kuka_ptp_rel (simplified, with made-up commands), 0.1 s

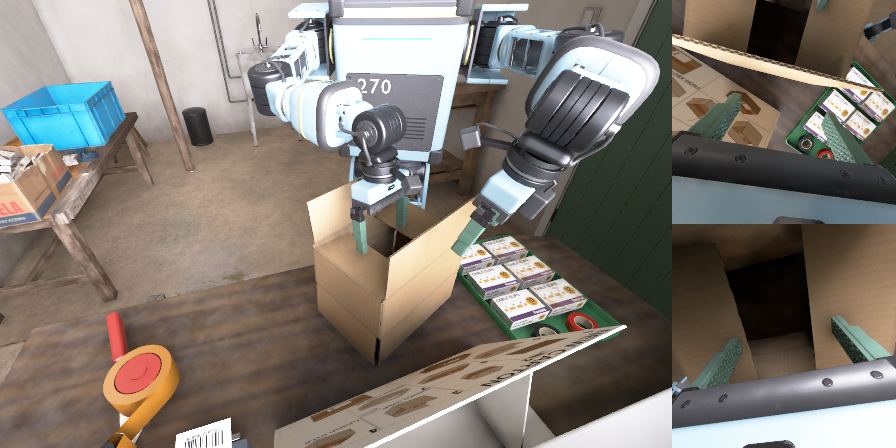R joints 92 4 -88 66 80 -80 6, 533 36 195, 9 11 -99, 83 -55 1, 110. L joints 104 21 -95 46 111 -91 -99, 597 191 274, -16 -23 -96, -83 55 0, 100. Torso joints 504. Base. Camera 1035 69 586, -78 -20 -59, -24 97 -2

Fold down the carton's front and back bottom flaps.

; hold
